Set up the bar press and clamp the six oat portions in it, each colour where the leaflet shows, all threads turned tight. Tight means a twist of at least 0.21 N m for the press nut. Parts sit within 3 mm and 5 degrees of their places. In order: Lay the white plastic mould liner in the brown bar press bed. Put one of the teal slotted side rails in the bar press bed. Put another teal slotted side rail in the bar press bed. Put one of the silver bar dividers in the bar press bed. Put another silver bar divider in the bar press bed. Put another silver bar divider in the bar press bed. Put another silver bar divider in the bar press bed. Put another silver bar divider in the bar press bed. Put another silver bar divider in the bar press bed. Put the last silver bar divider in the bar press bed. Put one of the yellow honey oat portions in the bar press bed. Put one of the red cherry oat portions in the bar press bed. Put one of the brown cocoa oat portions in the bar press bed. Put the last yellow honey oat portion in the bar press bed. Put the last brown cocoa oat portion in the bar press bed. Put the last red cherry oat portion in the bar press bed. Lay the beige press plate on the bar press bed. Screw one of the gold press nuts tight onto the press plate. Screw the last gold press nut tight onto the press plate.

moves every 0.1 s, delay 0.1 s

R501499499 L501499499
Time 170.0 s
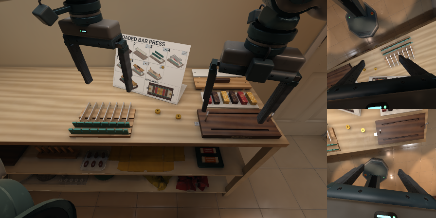C546 R548572313500600500596500471128e628518290 L462568338500600500404500529128e380515322

B503497497
B510488489
R502500499 B520476478
L507499500 B528466469
B534459463
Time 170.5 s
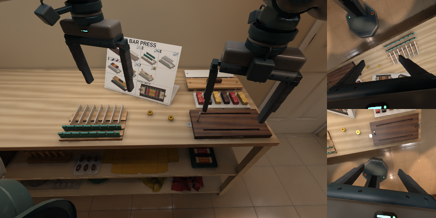C546 R549572313501600500596499471128e631518290 L463568339501600500404501529128e383515324

B536456460
B535457461
B530462465
B524470472
B515481482
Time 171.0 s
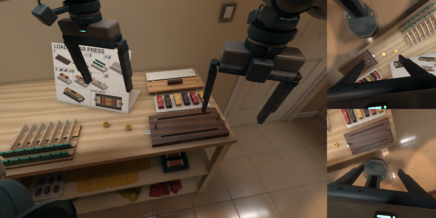C546 R547573312500600500596500471128e625517289 L461568338500600500404500529128e376515320

B507492492
B508494492
B518487483
B530477473
B539469465
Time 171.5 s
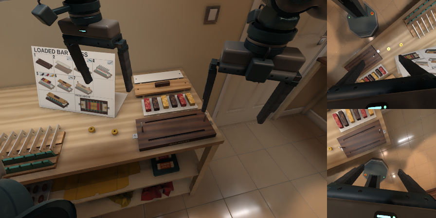C545 R548572313501600500596499471128e632518291 L463568339502600500404501529128e384515324

B544465459
B545464458
B541467462
B534473469
B523482477
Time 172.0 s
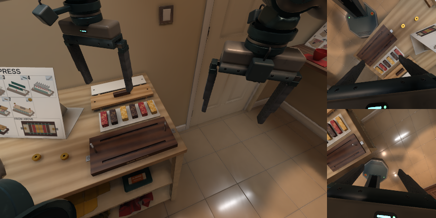C546 R547573312500600500596500471128e627517289 L461568338500600500404500529128e378515321

B511491488
hold
hold
hold
hold
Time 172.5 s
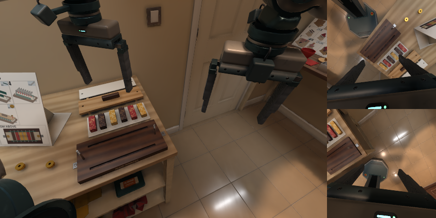C546 R548572312500600500596500471128e629518290 L462568338501600500404501529128e380515323

hold
hold
R501499498
hold
hold
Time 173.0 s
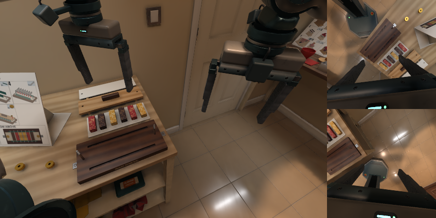C546 R547572312500600500596500471128e628518290 L462568338500600500404500529128e380515322

hold
hold
hold
hold
L497504508500493500500
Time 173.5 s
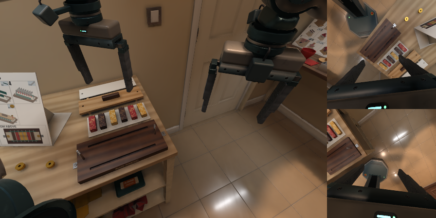C546 R547573312500600500596500471128e628518290 L462568338500600500404500529128e380515322

L492510519500485500496
L487519533500475500500
L483525544500467500494
L480529551501462500500e496515503
L479530554501459500497e498514504
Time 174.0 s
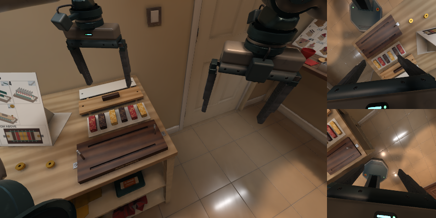C546 R548573312500600500596500471128e628518289 L456577354501600499400500491117e378520323

L478530555501458501500e500512505
L478531556501457501497
L478531557501457501500
L478532557502457501497
L478532557502458501500
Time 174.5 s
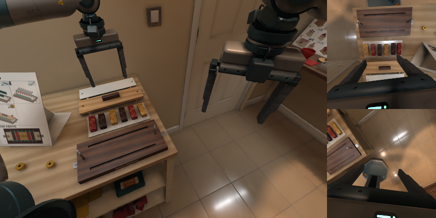C546 R548573312500600500596500471128e628518289 L448588374500600499419499441111e379525326

L478531557502458500497e513510514
L478531556501458500500
L478531557502457500497
L478531557502457501500
L478531557502457501497
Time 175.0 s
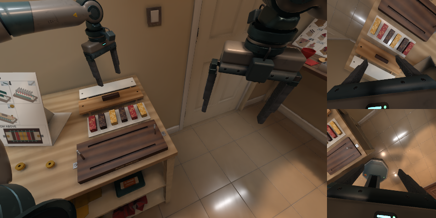C546 R548572312500600500596500471128e628518289 L439601397500600499465499406105e385530332

L479531557501458501500
L479531556501458500497
L480529553502461500500
L482527548502464501500
L486529539502471501500
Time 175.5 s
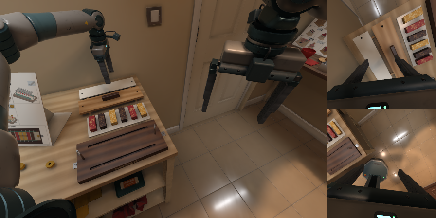C546 R548572312500600500596500471128e628518289 L430615420500600499524499403099e397537341

L490531529502477501500e532519518
L494530518502486501500
L497525510502492500500
L499515504501497500500
hold
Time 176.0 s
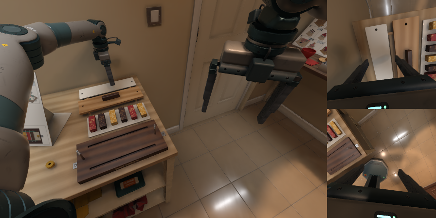C546 R547572312500600500596500471128e628518289 L428625427500600500540500408099e405543345

hold
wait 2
L501499498
L501500498
L502508498
L502517498501499500500
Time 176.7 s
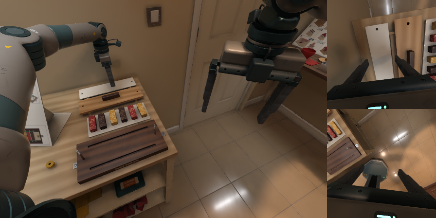C546 R547572312500600500596500471128e628518289 L428627427500600500540500408099e405544346

L502523499
L502524499
L501520499
L501514499
L501508498
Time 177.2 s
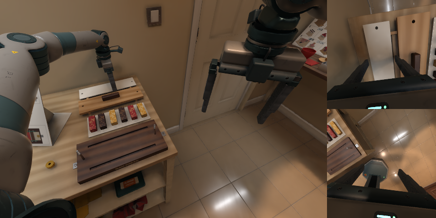C546 R547572312500600500596500471128e628518289 L428636427500600500541500409099e406548346

L501503498
hold
hold
L501499498500500500477
hold
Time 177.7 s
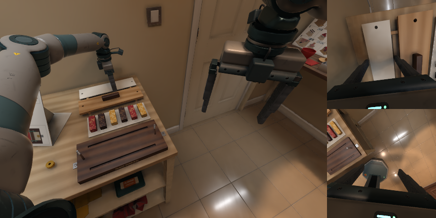C546 R547572312500600500596500471128e628518289 L428637427500600500541500409087e406549346

hold
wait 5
L501497497
hold
hold
hold
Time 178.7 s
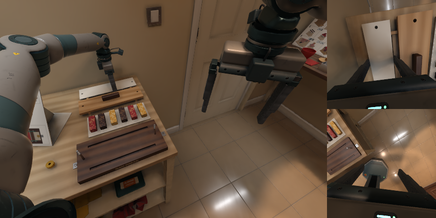C546 R547572312500600500596500471128e628518289 L428637427500600500540500409087e405549346

L502484497
L504471493
L514462479
L525461463
L535467448
